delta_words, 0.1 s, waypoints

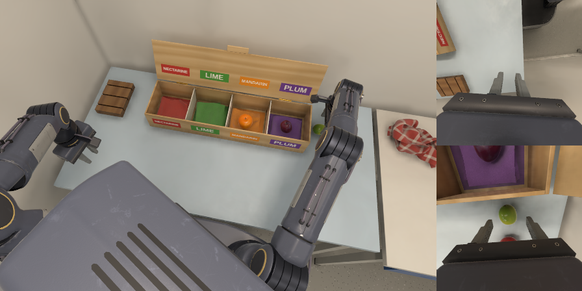R 433 933 546, 1 100 4, 20 -4 98, 74. L -403 761 329, 1 100 0, -39 0 -92, 26. Base. Camera 1003, 0 90 43, 100 0 0

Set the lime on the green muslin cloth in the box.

R left 1 down 11 near 2 tipaway 0 L right 0 tipaway 0 B500500500
